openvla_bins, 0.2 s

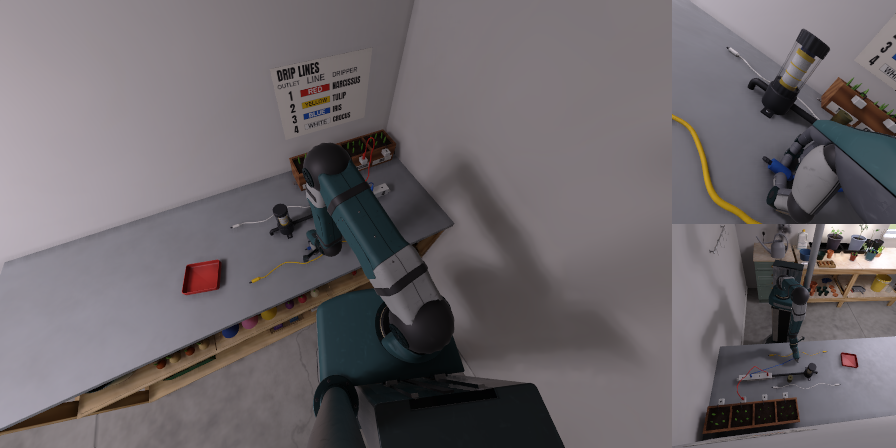R -105 102 975, -15 56 82, -38 -79 47, 3, tips 17 31 106, 19 55 108, 6 44 64. Base. Camera 1742, 0 -52 -85

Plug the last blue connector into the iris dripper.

127 128 128 120 124 167 1 128 128 128 128 128 128 128 128 128 128 128 128
